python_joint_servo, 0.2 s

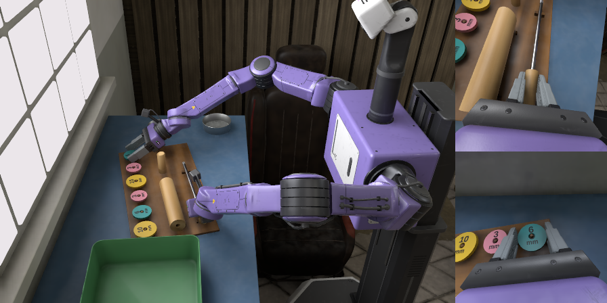R joints 98 46 56 70 65 11 38, 762 -327 829, 83 18 -53, 21 -98 0, 56. L joints 117 22 42 98 -3 -21 115, 529 -23 828, 14 -69 -71, -98 -20 0, 26. Torso joints 644. Base. Camera 525 987 1734, -6 -82 -57, -100 7 0
right.servo_j([1.705, 0.802, 0.975, 1.224, 1.141, 0.193, 0.669])
right.gripper.move(0.056)
left.servo_j([2.044, 0.387, 0.739, 1.713, -0.054, -0.370, 2.000])
left.gripper.move(0.026)
torso.move(0.644)
base.move(0.000, 0.000, 0.000)

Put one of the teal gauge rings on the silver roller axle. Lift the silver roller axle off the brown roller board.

right.servo_j([1.711, 0.802, 0.970, 1.225, 1.151, 0.194, 0.663])
right.gripper.move(0.046)
left.servo_j([2.049, 0.386, 0.738, 1.714, -0.052, -0.373, 2.003])
left.gripper.move(0.000)
